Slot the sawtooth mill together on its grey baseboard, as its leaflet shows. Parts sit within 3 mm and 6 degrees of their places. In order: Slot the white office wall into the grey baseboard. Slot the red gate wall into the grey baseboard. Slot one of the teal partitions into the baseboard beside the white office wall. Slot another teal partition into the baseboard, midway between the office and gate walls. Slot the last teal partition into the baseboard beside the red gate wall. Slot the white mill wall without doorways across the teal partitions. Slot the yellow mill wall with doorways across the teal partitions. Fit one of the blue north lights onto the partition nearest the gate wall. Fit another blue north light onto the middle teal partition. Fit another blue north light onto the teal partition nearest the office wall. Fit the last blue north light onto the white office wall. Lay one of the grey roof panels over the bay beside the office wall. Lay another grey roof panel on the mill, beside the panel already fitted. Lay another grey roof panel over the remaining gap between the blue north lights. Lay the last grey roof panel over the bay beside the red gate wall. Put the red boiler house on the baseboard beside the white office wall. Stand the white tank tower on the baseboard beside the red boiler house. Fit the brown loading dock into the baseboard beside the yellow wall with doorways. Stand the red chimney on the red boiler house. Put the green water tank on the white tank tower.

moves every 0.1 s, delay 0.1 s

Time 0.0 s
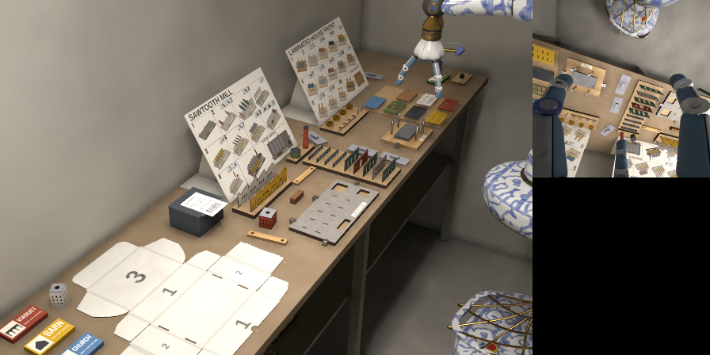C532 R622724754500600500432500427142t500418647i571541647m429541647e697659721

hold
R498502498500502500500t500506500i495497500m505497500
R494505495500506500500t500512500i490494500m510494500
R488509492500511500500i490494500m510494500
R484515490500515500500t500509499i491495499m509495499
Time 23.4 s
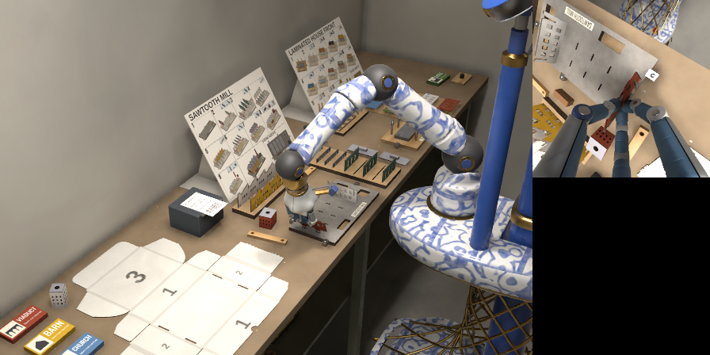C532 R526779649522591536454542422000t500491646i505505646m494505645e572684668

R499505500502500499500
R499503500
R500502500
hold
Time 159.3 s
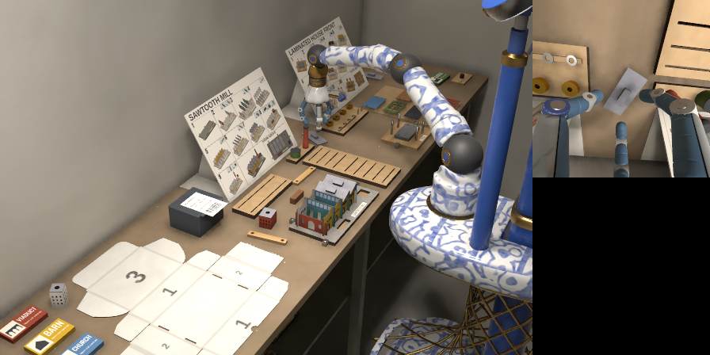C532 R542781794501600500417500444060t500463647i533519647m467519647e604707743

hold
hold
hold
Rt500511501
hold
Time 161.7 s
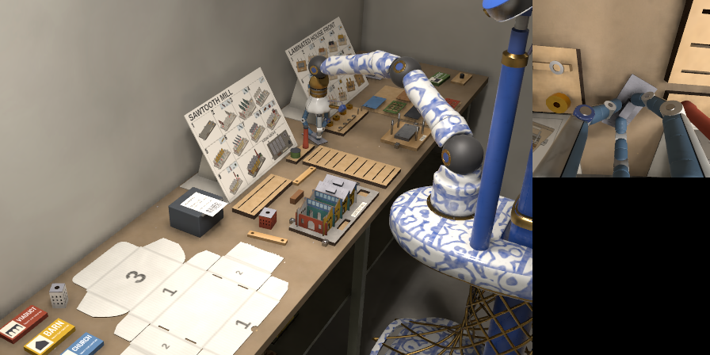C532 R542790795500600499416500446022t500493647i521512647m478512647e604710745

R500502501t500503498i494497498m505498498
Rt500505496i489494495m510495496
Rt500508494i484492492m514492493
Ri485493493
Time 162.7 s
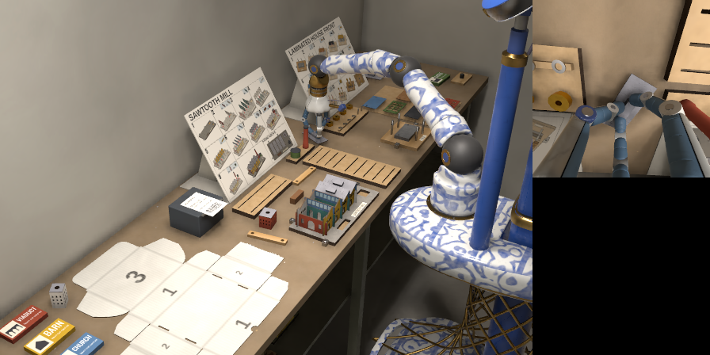C532 R542788795500600500416500446016t500497644i520510646m479510646e604710745

R500460490502497498500e503479491
R500458481503496497500e504472487
R499459471503495496500
R498468461503495496500
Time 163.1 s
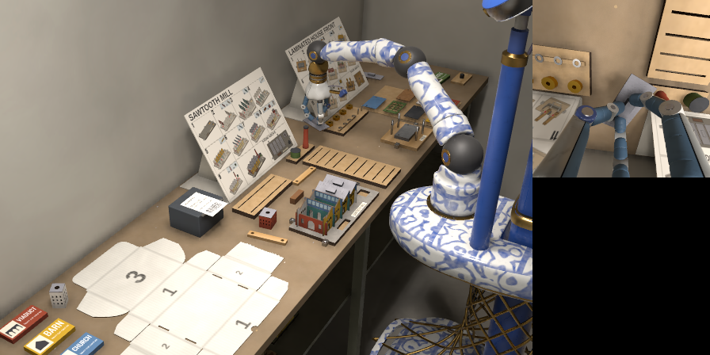C532 R542772789504600505419506441016t500497644i520510646m479510646e606701741

R498478453503495496500
R499488448503495496500
R498494446502496496500
R498498446502496496500
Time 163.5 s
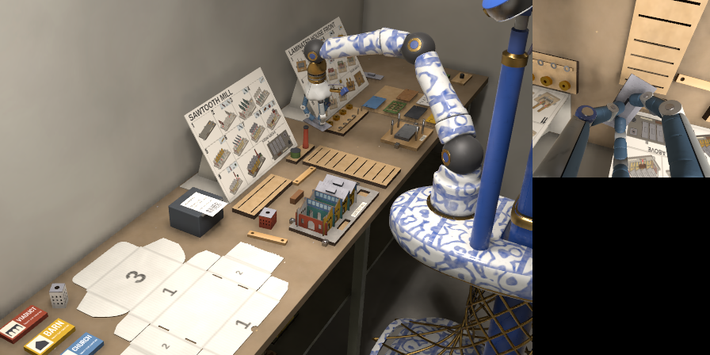C532 R542763766509599511425514436016t500497644i520510646m479510646e609683728

R498501447502495496500e500483481
R498501446502495496500t500505497i485495494m514496494e498486482
R497501447502495496500
R497501446502495496500
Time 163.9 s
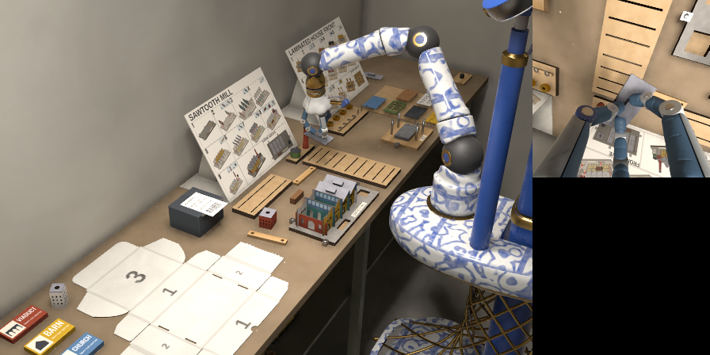C532 R541763743514598516431521431017t500497644i520510646m480510646e608676719

R498500446502496496500
R498500446502496495500
R498501447502496495500
R497501447501495496500e486498485
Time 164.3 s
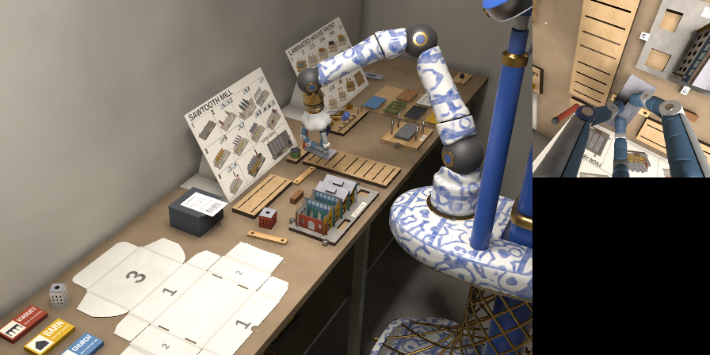C532 R540763723518596521436528428017t500497644i520510646m480510646e605673712

R498500447501495496500e485500487
R498500447502496496500
R498501447502496495500
R498501447502496495500
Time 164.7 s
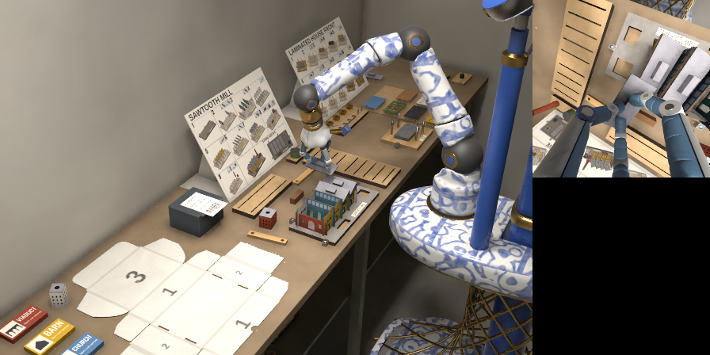C532 R539764700522594525443534425017t500497644i520510646m480510646e599672705

R498501448502496496500
R498501450501496496500
R498502454501496496500
R499502465501497497500
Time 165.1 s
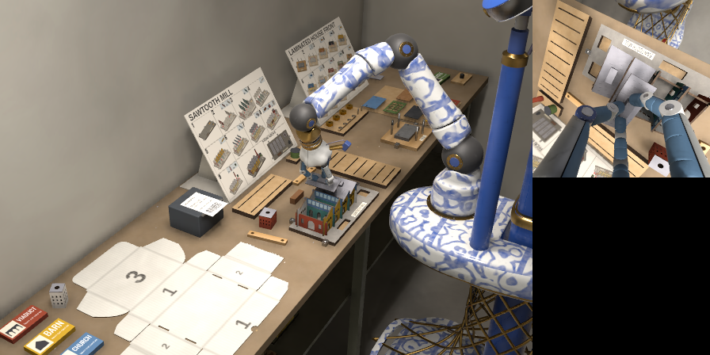C532 R539764678527592530450540423017t500497644i520510646m480510646e589674697

R500503475500498498500e486508493
R501506488500499499500
R501508498
R502505501
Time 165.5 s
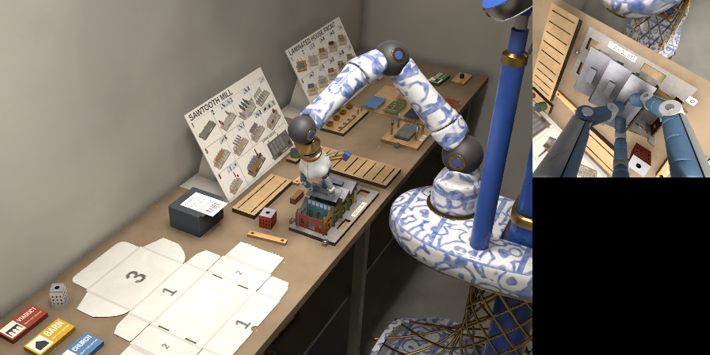C532 R539766670528590532453542422017t500497644i520510646m480510646e583677693

hold
Rt500504498
hold
hold
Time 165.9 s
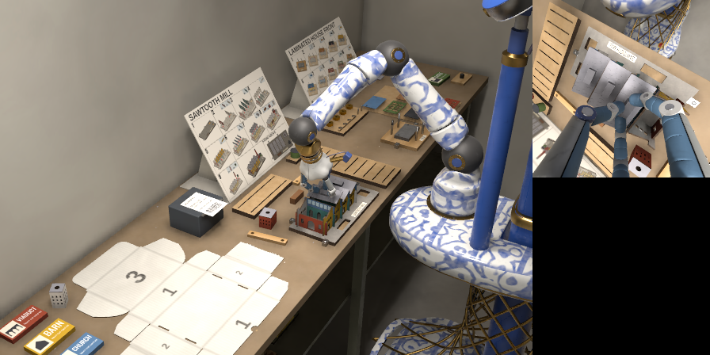C532 R539767670528591532453542422017t500497644i520510646m480510646e583678693

hold
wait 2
R500504500501500499500
R499508500501501498500
R499509500501501499500
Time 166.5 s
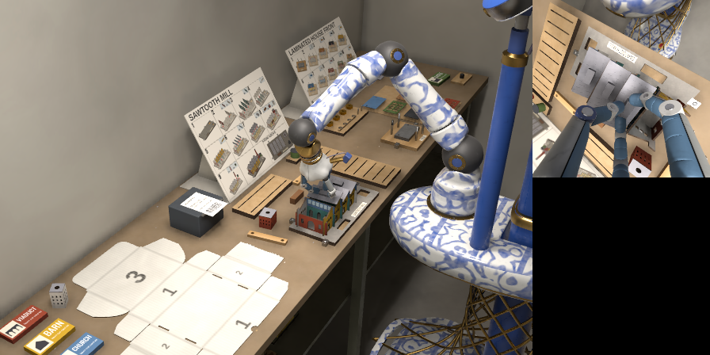C532 R539768670529590532454543423017t500497644i520510646m480510646e582678693

R499507500i484496494
R499504501
R498502501
R499502500501499502500m515496494
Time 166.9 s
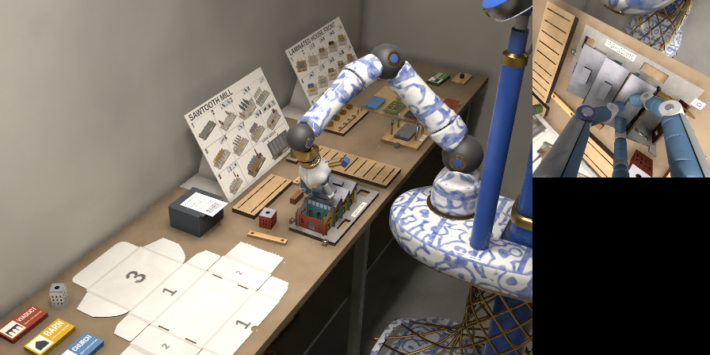C532 R539771670530590533453544423017t500497644i520510646m480510646e580680693

R501502499502498503500i484495493
R501503499502498503500
R501503499501499503500
hold
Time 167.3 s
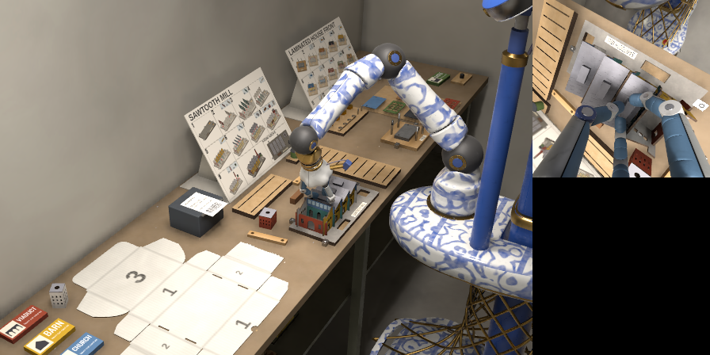C532 R539772670526590535453544423017t500497644i520510646m480510646e580679692

hold
R500501500
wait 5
Rt500502499i492498497m508498497
R500500500t500501500i499500500m501500500
R500499500t500499500i501500500m499500500
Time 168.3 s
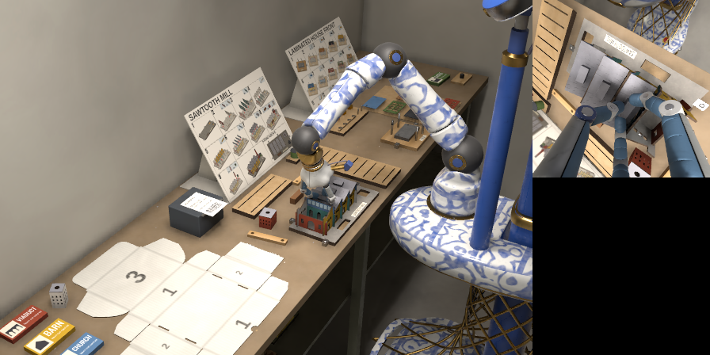C532 R539772670525590535453543423018t500496645i521510646m479510646e581679692

R501499501t500498500i501501500m499501500
R501498502t500497500i501501500m498501500
R501497502t500497500i502501500m498501500
Rt500486501i507505500m493505500
Rt500481501i510507500m491507500
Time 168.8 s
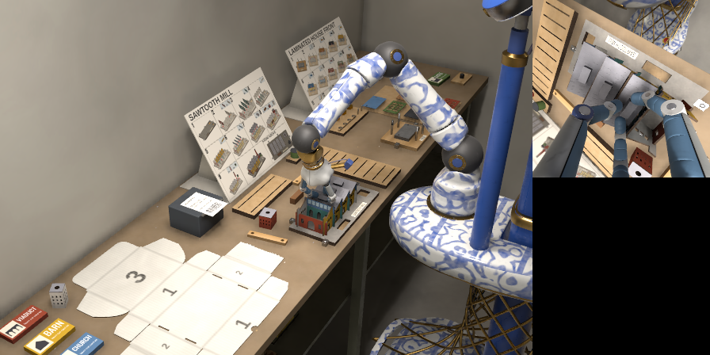C532 R539771670525590535453543423024t500493645i523511646m477512646e582678692

Rt500481501i507506500m493505500
Rt500488501i502503500m497502501
R500498500t500492501i500501500m499501501
R500491500t500490500i505503500m495504500
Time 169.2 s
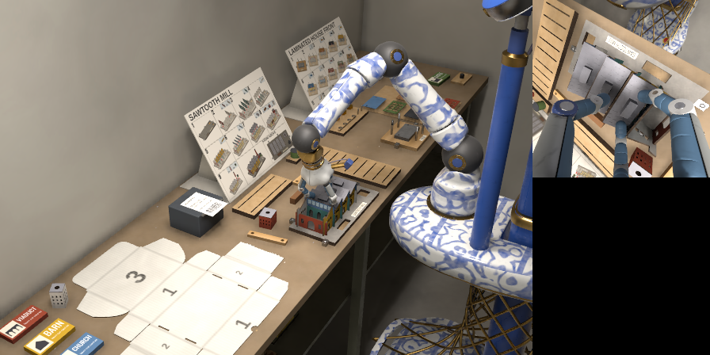C532 R539771670525590535453543423050t500472646i531517647m469517646e582678692

R500484501t500491500i505503500m496503500
R500484506i503502500m497502500
R500489512499500500500i499500500m501500500
R498493524498500501500i498499500m502499500
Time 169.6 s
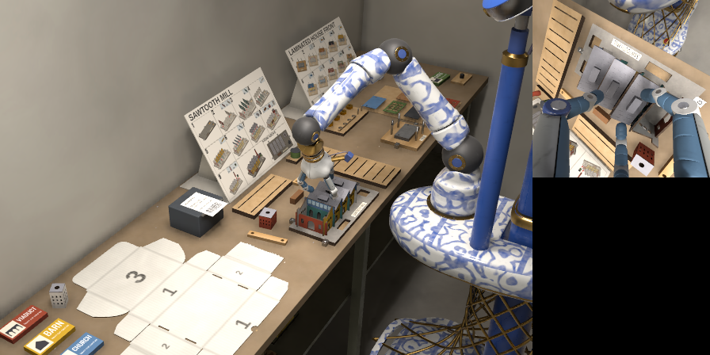C532 R539766672525590535453543423062t500463647i534520647m466520647e584676692

R497495537497500502500e517495518
R496496546496500503500e520495522
R495497551496500503500e521495522
R495498552496499503500e519497521
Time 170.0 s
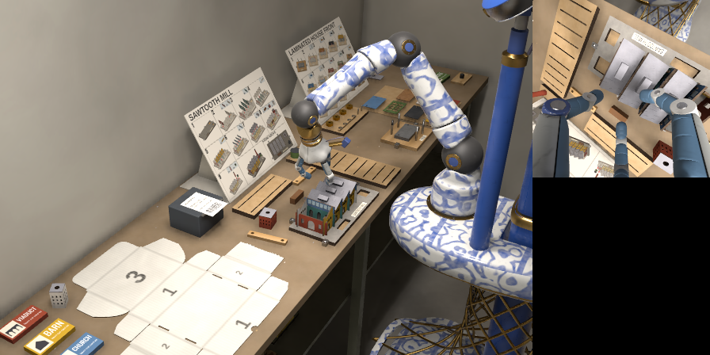C532 R537763691521593529451536421059t500463647i533519647m467519647e593673701

R495498552496500504500e518499521
R495498553496500504500
R496499552496500503500
R496499548496500503500
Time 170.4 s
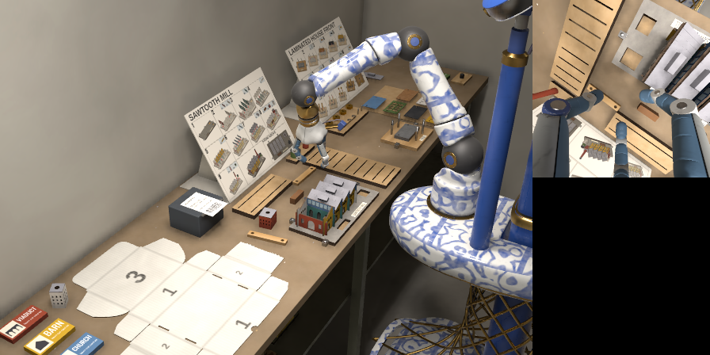C532 R535763711517596524450529418059t500463647i533519647m467519647e599673708

R496500542496500503500
R497501532
R498503522499500502500
R499502511
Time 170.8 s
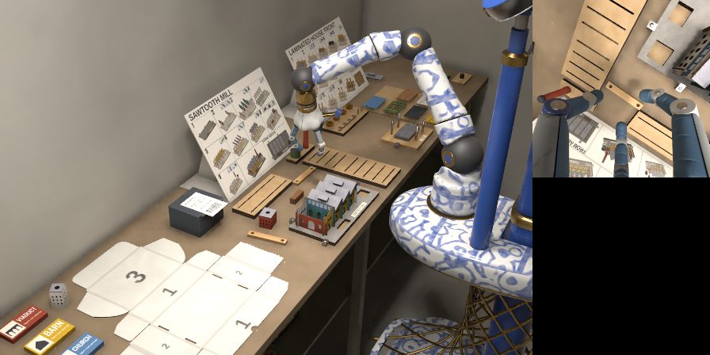C532 R533763727514597519449523417059t500463647i533519647m467519647e602676715

hold
R500500500500500500500
hold
hold
B500497500
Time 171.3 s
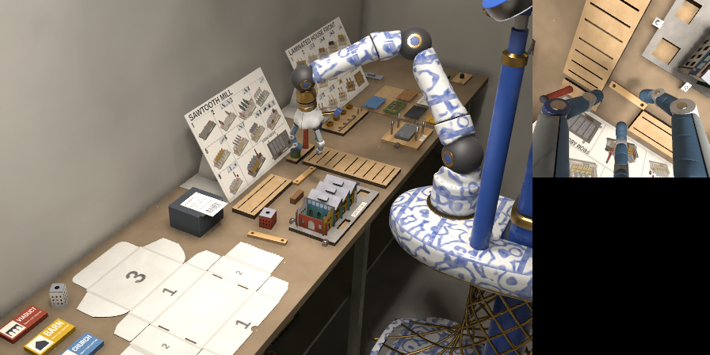C532 R533764729513597518449522417059t500463647i533519647m467519647e602676716

B500492500
B500487500
B501481500
B501476500
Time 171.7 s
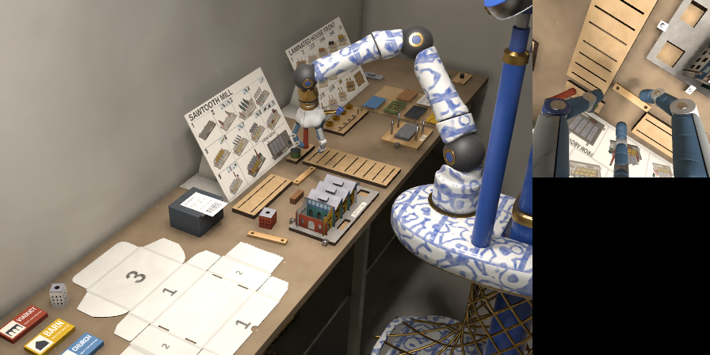C532 R535764732513597518449522417059t500463647i533519647m467519647e604676719

B501471500
B501466500
B502461501
B502456501
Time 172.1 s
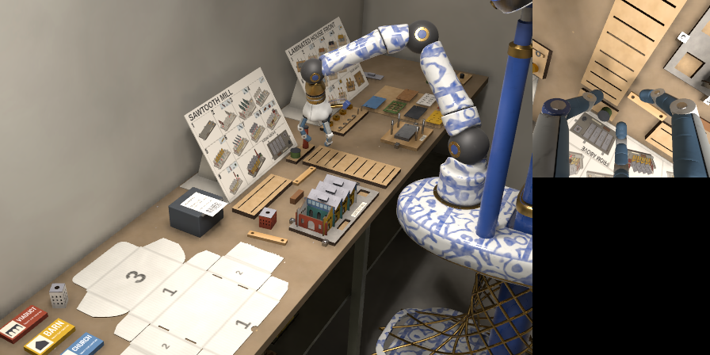C532 R542764743513597518449522417059t500463647i533519647m467519647e610676729

B502453501
B501450500
B502446500
B502443500
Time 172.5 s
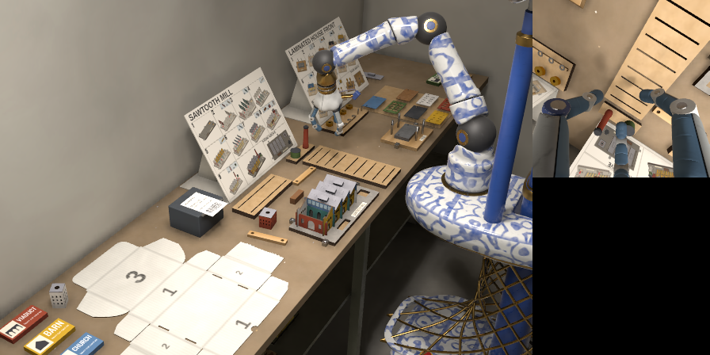C532 R553764764513597518449522417059t500463647i533519647m467519647e622676752

B502440501
B502437501
B502436501
B502435500
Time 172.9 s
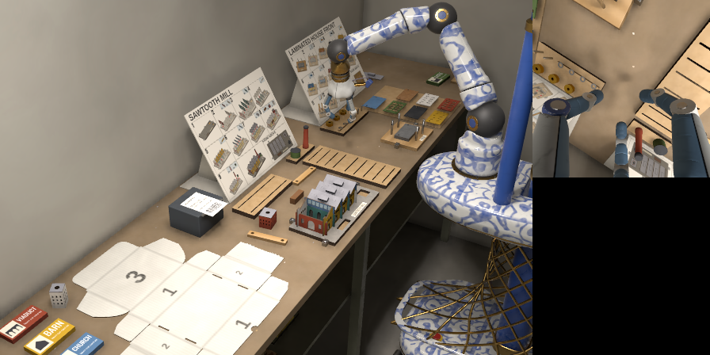C532 R564764784513597518449522417059t500463647i533519647m467519647e632676769

B503435500
B503434501
B502435501
B502435501
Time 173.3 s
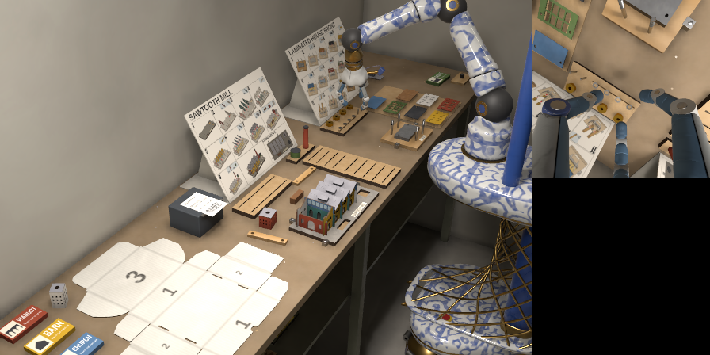C532 R578764808513597518449522417059t500463647i533519647m467519647e645676793

B502437500
B502440500
B502441500
B502444501
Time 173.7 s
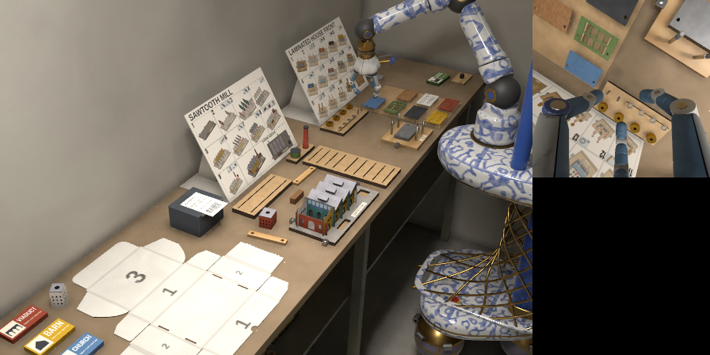C532 R591764831513597518449522417059t500463647i533519647m467519647e659676817

B502446501
B502450501
B502454500
B501458500
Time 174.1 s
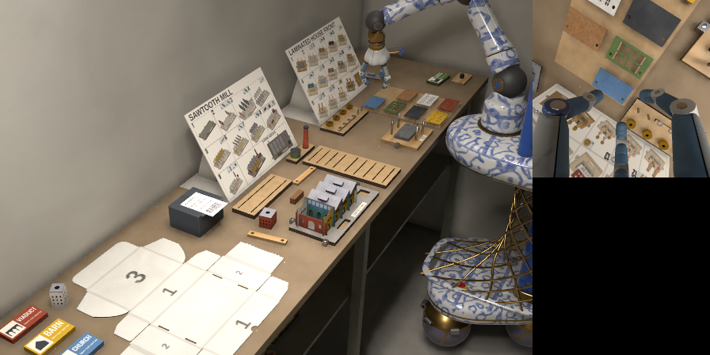C532 R602764851513597518450522417059t500463647i533519647m467519647e670676837

B501463500
B501468500
B501473500
B501478501
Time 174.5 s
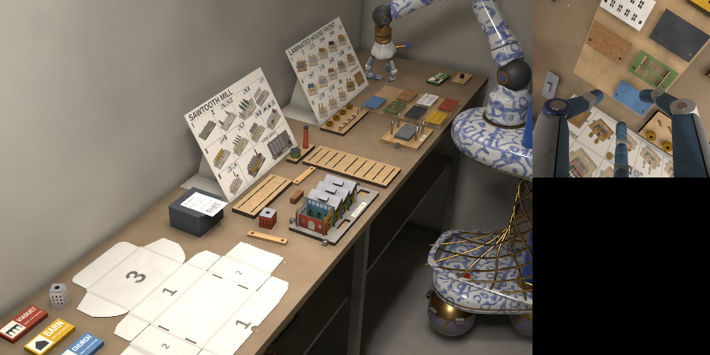C532 R609764864513597518450522417059t500463647i533519647m467519647e678676851

B501483501
B501488500
hold
hold
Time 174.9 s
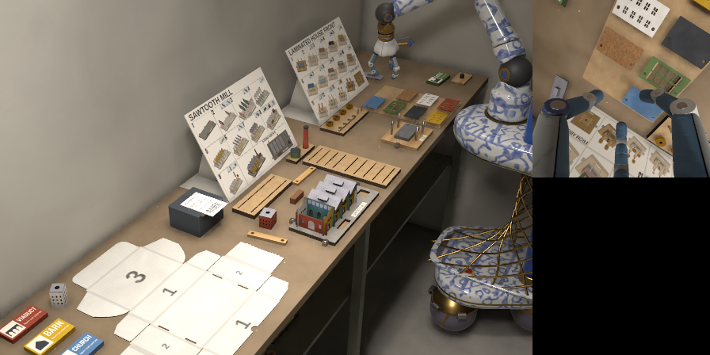C532 R612764870513597518450522416059t500463647i533519647m467519647e681676858

hold
hold
hold
hold
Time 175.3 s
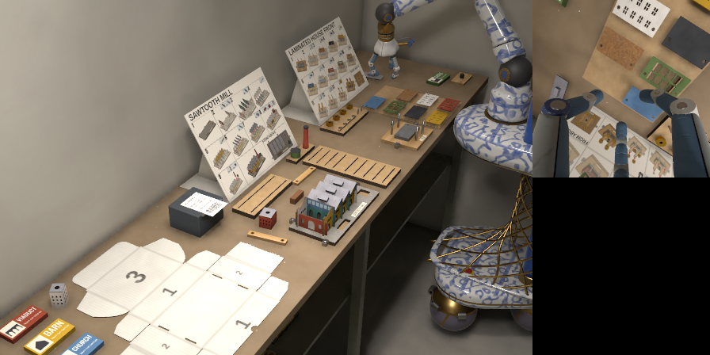C532 R612764870513597518450522417059t500463647i533519647m467519647e681676858

R500500502
R499502512499500501500
R498504524498500502500
R497506537497500502500
R496507546496500502500
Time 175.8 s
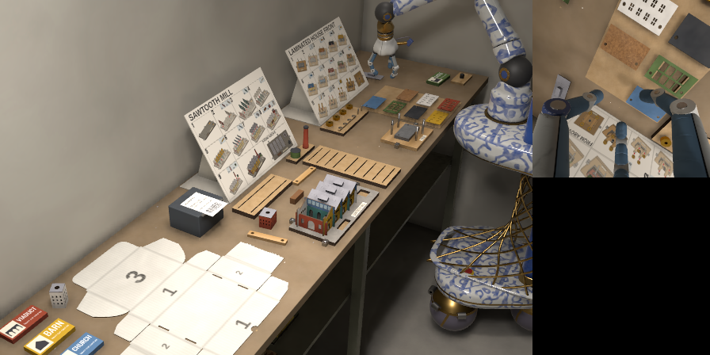C532 R611765875511598517449520416059t500463647i533519647m467519647e682678861

R496508550496500503500
R496509552496500504500
R496508552496500504500
R495509553496500504500
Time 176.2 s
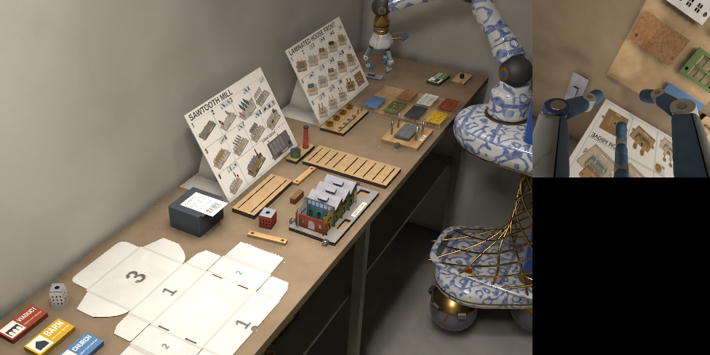C532 R610768895508599510449513415059t500463647i533519647m467519647e681686870

R495511552496500504500e493533523
R495513549497500503500e490536520
R496516543497501503500
R496518535497500503500
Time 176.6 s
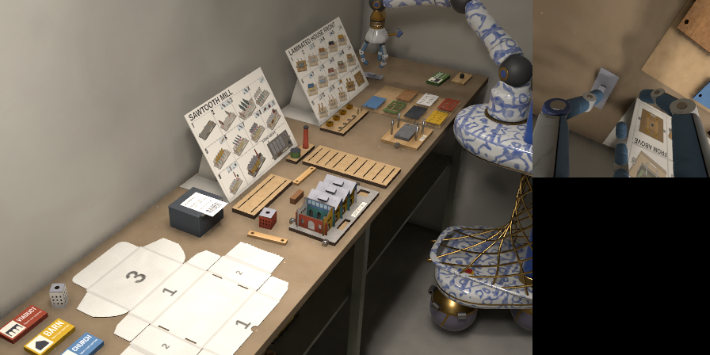C532 R608773917503600504448505415059t500463647i533519647m467519647e678700879

R497517523498500502500
R498515512500500502500
R499508504
R501502501
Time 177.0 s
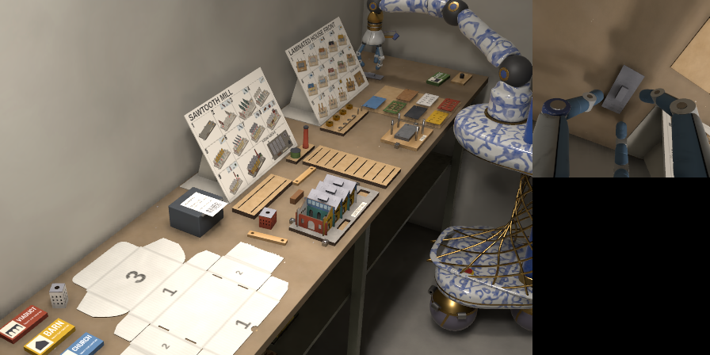C532 R606781928500600500448500415059t500463647i533519647m467519647e674711883

R500500500500500500500
hold
hold
hold
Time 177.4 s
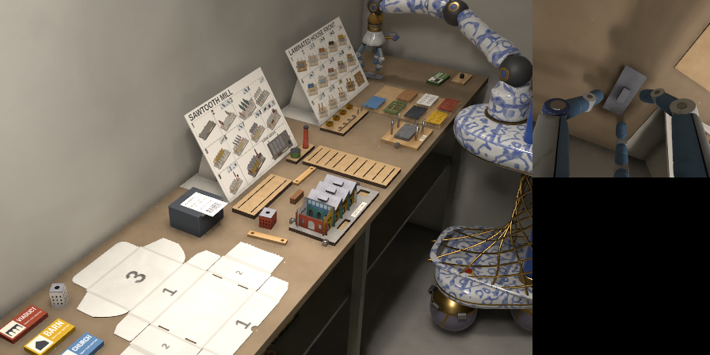C532 R607781928500600500448500415059t500463647i533519647m467519647e674711883

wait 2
R503504502500499500500t500505500i496497500m504497500
R505509505500497500500
R504513504t500505500i496497500m504497500
R501515502t500505500i496498500m505498500
